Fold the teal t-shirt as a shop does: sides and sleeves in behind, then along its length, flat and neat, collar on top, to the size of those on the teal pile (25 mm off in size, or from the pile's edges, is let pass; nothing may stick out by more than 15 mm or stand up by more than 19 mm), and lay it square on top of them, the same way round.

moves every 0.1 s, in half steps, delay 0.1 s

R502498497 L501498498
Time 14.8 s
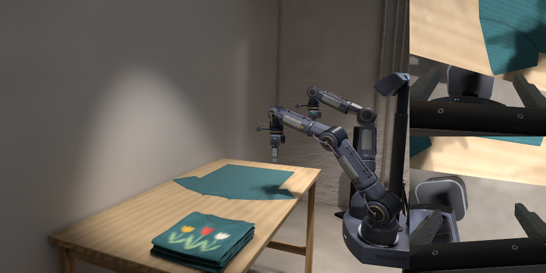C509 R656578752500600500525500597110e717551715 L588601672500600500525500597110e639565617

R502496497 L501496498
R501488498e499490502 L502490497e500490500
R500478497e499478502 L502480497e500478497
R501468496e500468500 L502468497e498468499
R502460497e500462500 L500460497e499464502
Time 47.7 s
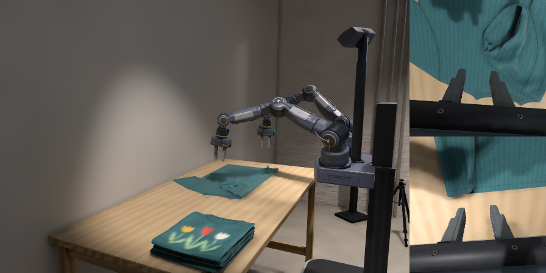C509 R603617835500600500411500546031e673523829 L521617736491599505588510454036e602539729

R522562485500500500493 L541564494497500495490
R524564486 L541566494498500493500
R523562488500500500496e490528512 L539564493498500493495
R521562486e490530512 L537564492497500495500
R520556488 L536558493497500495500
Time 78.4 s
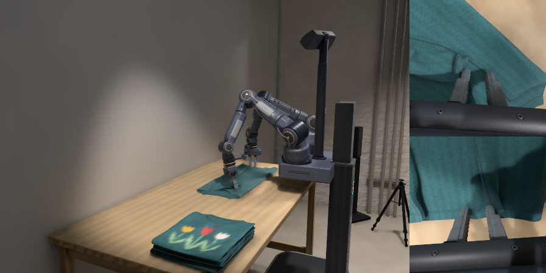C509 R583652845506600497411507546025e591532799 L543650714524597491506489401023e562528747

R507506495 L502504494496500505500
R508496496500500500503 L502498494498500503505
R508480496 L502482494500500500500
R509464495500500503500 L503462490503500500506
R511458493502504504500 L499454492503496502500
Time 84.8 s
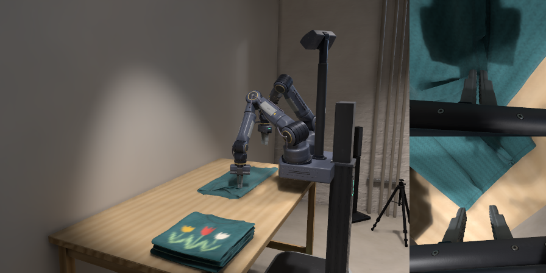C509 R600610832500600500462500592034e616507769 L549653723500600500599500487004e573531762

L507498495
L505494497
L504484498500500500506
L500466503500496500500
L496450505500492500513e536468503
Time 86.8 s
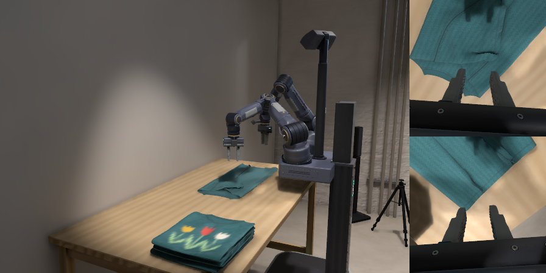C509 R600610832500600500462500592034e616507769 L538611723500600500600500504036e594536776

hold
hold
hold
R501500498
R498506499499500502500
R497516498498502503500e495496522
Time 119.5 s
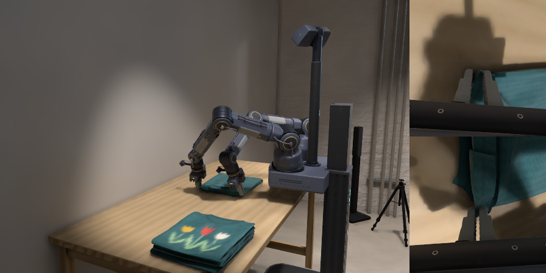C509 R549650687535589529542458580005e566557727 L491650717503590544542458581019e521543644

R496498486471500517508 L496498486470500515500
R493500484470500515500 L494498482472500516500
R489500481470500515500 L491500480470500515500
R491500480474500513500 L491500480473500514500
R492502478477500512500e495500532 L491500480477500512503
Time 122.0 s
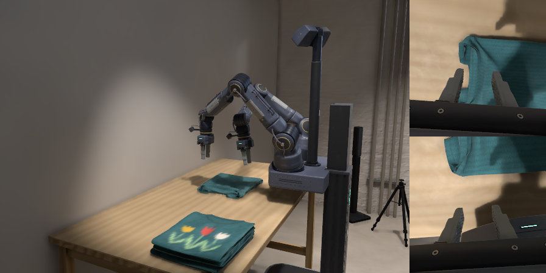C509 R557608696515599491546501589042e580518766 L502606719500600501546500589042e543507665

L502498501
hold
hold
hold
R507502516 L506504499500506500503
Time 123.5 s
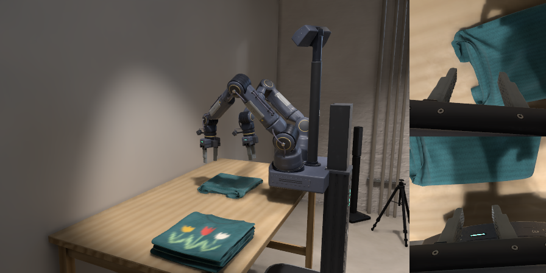C509 R566611724515598492546500589042e592514786 L507614717500600500578500563067e541509663

R525508571e542494544 L517524491500534500505
R523508567e540494537 L517526488500534500500
R521508563e539494534 L517526491500534500506
R521506557e537496530 L517524491500534500500
R520506555e536498526 L517526491500534500506
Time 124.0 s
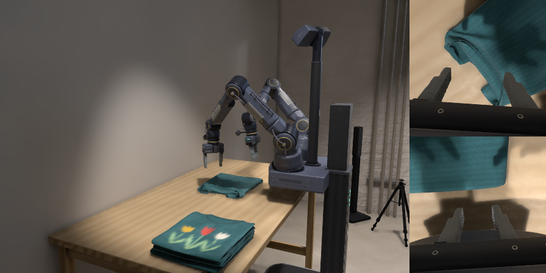C509 R572614742515598492546500589042e603513797 L511621714501600500593499536079e539511662

R517506547e532498521 L517526491500534500500
R513504538e524498514 L516526490502534501505
R510502523e514500508 L516524490502534501500
Re503500502 L517524491500534500505
L517524491500534500500
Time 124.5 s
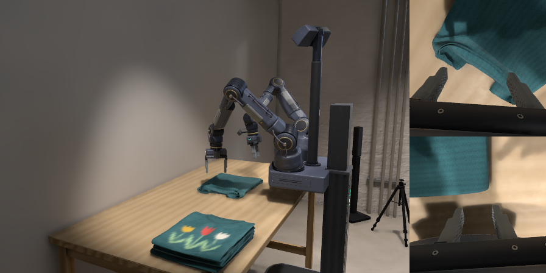C509 R576615752515598492546500589042e611512802 L515628712500600501600500504095e536514660

L515522491500532500505
L515522491500530500500
L515522491499528502504
L515520491499528502500e488514496
L513520493500526500504
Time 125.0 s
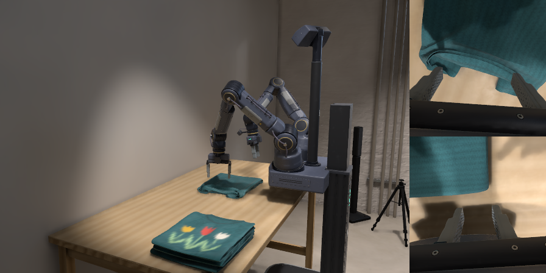C509 R575615752516598492546500589042e611512802 L519635710500600500597500476104e534517660

L512518492500524500500
L512514494500522500500
L512514494500520500500
L508516496502516501500
L505528497
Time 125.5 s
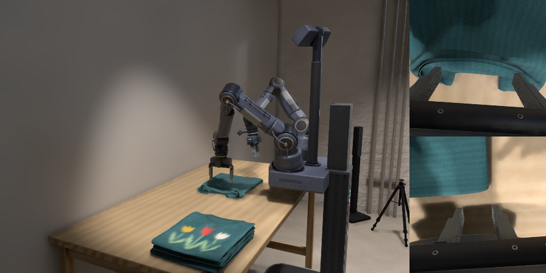C509 R575615752516598492546500589042e611512802 L522640708500600500590500456108e531520660

L502540497500502500500
L501542498
L500532500
L502522501
L503516500
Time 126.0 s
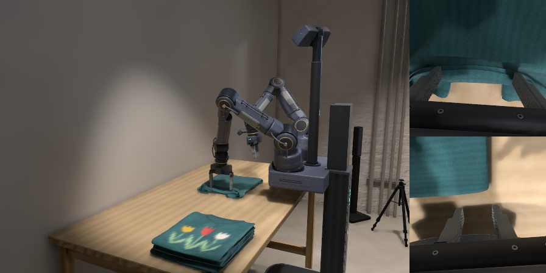C509 R575615752516598492546500589042e611512802 L522649708500600500589500454108e527525663

L499508494
L498504490
L496502486
L494502485
L492502481
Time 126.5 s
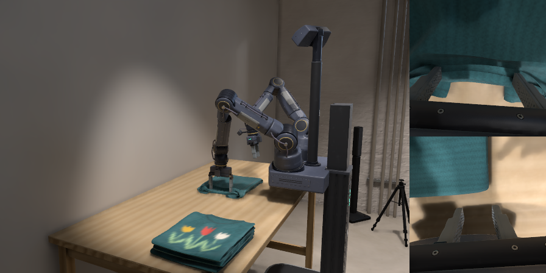C509 R575615752516598492546500589042e611512802 L521651706500600500589500454108e526527663

L492502478
L490502477
L489502476
L489504476
L490504477
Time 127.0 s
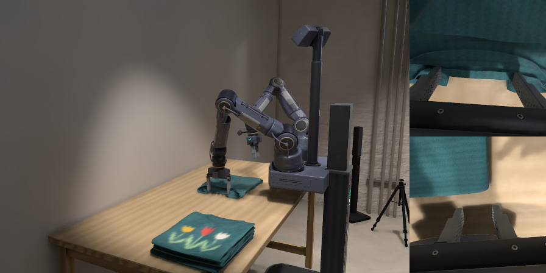C509 R575615752516598492546500589042e611512802 L518652700500600500589500454108e526527658

L490504477
L491502480
L492502481
L493500484
L496496486
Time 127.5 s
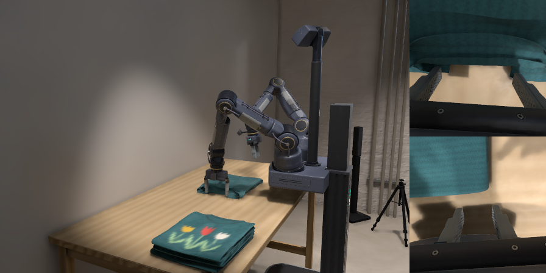C509 R575615752516598492546500589042e611512802 L515653695500600500589500454108e526528655

L498486490
L499464494
L500442500500500500496
L498426506500492500500
L494418513500482500489
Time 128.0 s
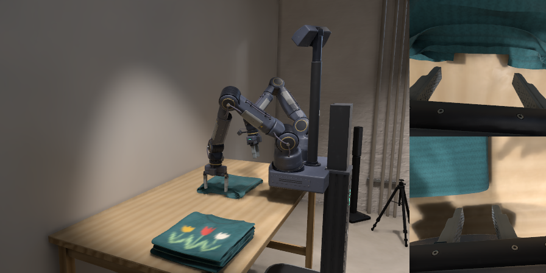C509 R575615752516598492546500589042e611512802 L514642693500600500590500456107e532521650

L492414517500476500500
L491412518500476500493
L492414517500476500500
L492418517500478500500e532472489
L495448509500486500500e517486491
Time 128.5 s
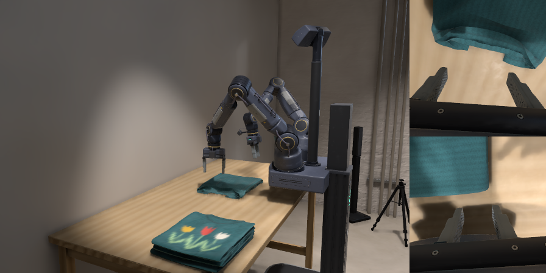C509 R575615752516598492546500589042e611512802 L511620698500600500597501476090e543510647

L499482502e504498498
hold
hold
hold
hold
L512520507500506500496
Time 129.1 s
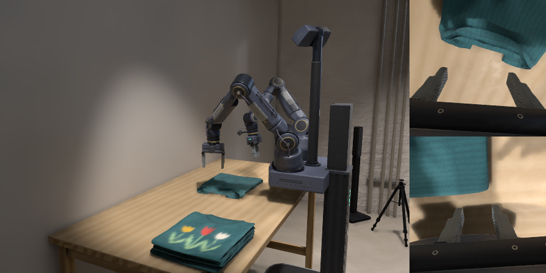C509 R575615752516598492546500589042e611512802 L511618698500600500598500479090e543509647

L522544515500512500490
L528562520500518500500
L531570522500520500484
L534574525500520500500
L534572525500520500495
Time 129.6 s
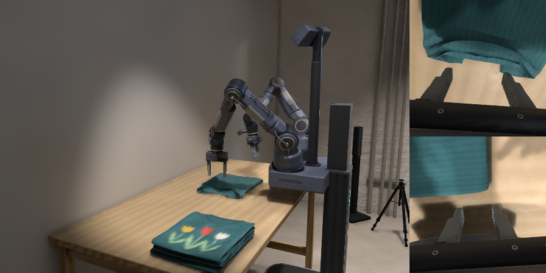C509 R575615752516598492546500589042e611512802 L516632703500600500594500466074e537515652

L530564524500518500500
L523556519502516501500
L515548510
L507544503
L502534501
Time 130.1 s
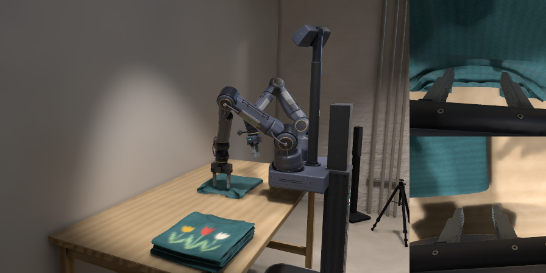C509 R575615752516598492546500589042e611512802 L522648707500600500589500454070e528524662

L501524498
L501514498
L501508498
L498504496
L498502493
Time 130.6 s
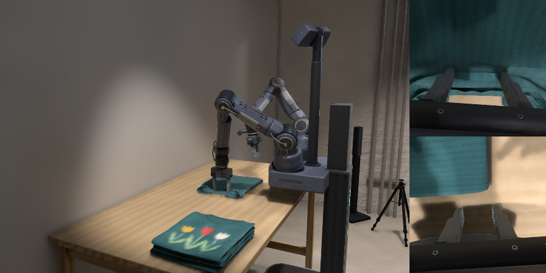C509 R575615752516598492546500589042e611512802 L522653707500600501589500454070e526528666

L496500489
L494500485
L492500481
L492500481
L493502479
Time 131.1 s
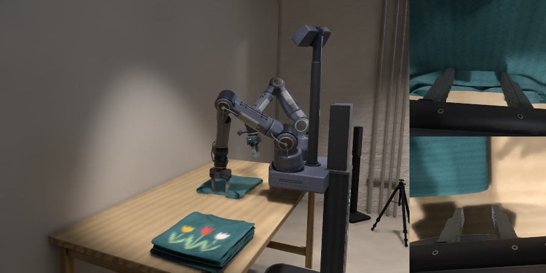C509 R575615752516598492546500589042e611512802 L520653703500600501589500454070e526528662

L493502479
L492502478
L491502480
L491500480
L491502480
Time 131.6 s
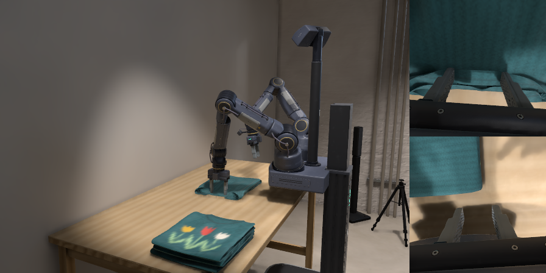C509 R576615752516598492546500589042e611512802 L518654699500600501589500454070e526528659

L491502480
L493502479e498506480
L493502479
L494500482
L496496486
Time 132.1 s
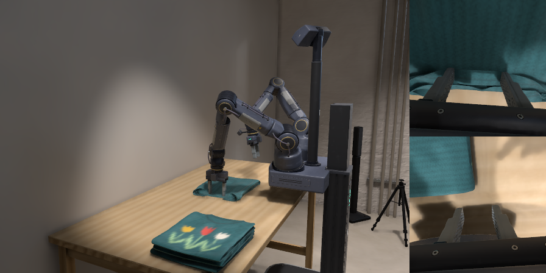C509 R575615752516598492546500589042e611512802 L515654694500600501589500454070e526528654

L498488490
L499464494
L500440500
L499426504500494500500
L495422506500488500500
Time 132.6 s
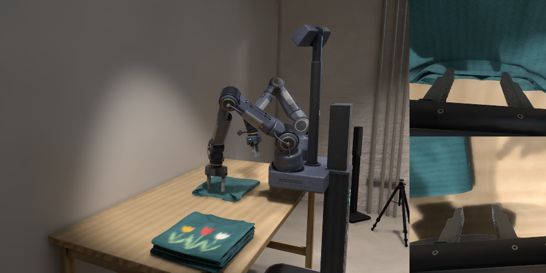C509 R575615752516598492546500589042e611512802 L515645693500600501589500455070e530523650

L494420508498484499500
L494422508498484499500
L492420507500484500500
L495426506500486500500
L498452503500492500500
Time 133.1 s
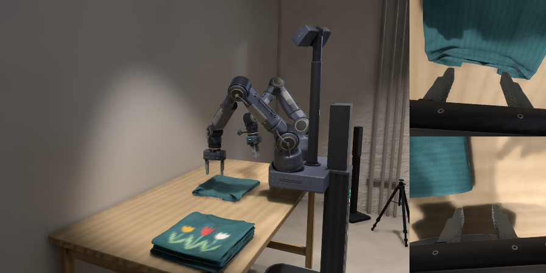C509 R575615752516598492546500589042e611512802 L512622695500600500595500469070e542510645

hold
L500500500
hold
hold
L503498500
R493508497502500501500 L503504500
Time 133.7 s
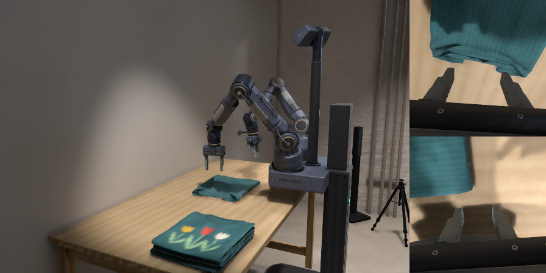C509 R575615752516598492546500589042e611512802 L512620695500600500595500470070e543509645

R472526493502500504500 L506516499500502500500
R453542491505500507500 L506528499500506500500
R442554487505500509500 L506536499500508500500
R434562483504500511500e428546481 L508540499500508500500
R428566484504500511500e427552480 L510544500500508500500
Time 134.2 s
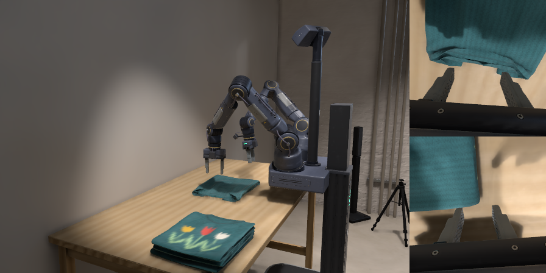C509 R566623750512599495546499589042e601517800 L513626695500600500594500466070e540512646

R430566485507500511500e430552472 L510546500500510500500
R430566485506500512500 L510546500500510500500
R439556487504500511500 L508542499502510501500
R446548487504500508500 L510542500502508501500
R463542491502500507500 L508538499499508502500
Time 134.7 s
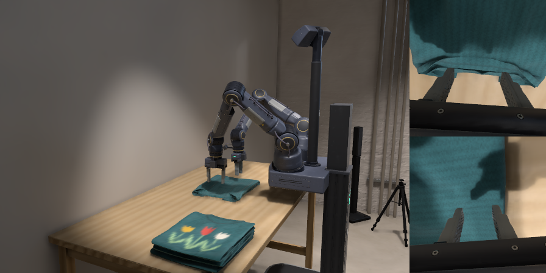C509 R546642746502600499546499589042e581532791 L515639695500600501591500457070e533519650

R484542497 L507530501499506502500e481524508
R499540502 L507528501500504500500e481524505
R503532500 L506534499
R503522500 L502536501
R503514500 L502530501
